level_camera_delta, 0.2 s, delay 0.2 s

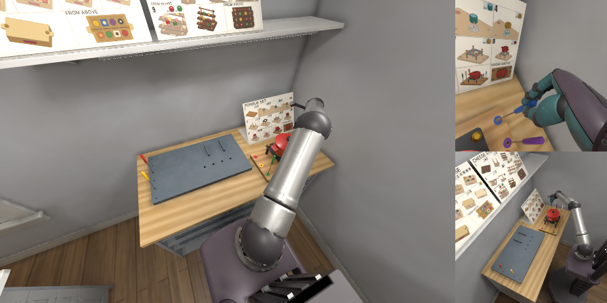R 465 608 763, 2 100 7, 50 -7 86, 2, tips 15 37 124, 24 50 125, 6 58 125, -10 38 58, -22 41 52. Base. Camera 832, 0 76 65, 100 0 0

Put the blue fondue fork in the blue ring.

R507503501500500500498t500509497i499497498m500494498r500500500l500500501 B500500500
